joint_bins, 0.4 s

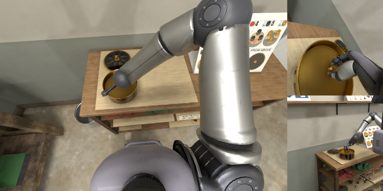R joints 127 3 45 116 59 41 -68, 439 85 76, 0 -1 -100, 95 31 0, 12, tips 12 25 104, 20 50 106, 5 50 105, -8 36 47. Torso joints 791. Base. Head -5 64. Camera 113 -6 592, 44 -4 -90, -9 -100 0

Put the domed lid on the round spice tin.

138 133 133 129 146 127 112 144 129 117 128 128 142 128 128 141 128 128 127 132 129 128 128 128 128 128
